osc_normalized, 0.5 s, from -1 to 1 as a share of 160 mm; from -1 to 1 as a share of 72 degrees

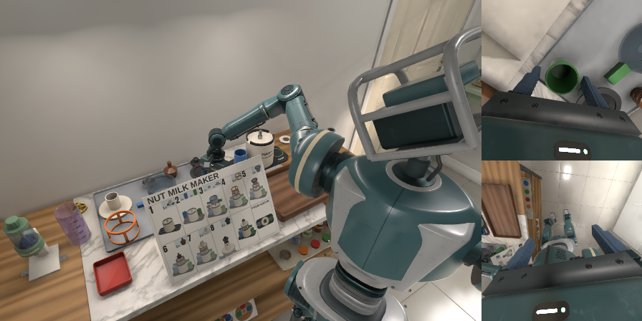R 333 -115 1419, 0 0 -100, 0 -100 0, 110. L 34 611 942, -20 -4 -98, -20 98 0, 78. Base. Camera -530 -31 1734, 59 52 -62, 66 -75 0

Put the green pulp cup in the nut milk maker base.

[0.000, 0.000, 0.000, 0.000, 0.000, 0.000, -1.00, 0.000, -0.001, -0.002, 0.000, 0.000, 0.000, 0.07, 0.000, 0.000, 0.000]
